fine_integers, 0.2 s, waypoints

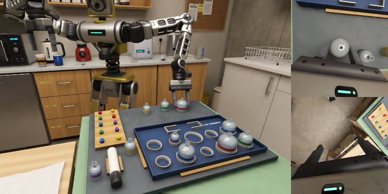R 393 -90 1130, 0 0 -100, 0 100 0, 110. L 182 521 856, 45 22 -86, 43 -90 0, 57. Base. Camera 956 593 1207, -87 -30 -38, -33 94 0
39342,-9002,112973,27,31412,5,11000,18240,52082,85625,-28524,-6507,-7672,5703,0,0,0

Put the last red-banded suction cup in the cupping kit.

39322,-8991,112992,31,31411,7,11000,21669,53315,89006,-28478,-6632,-7673,4893,-18,-16,1
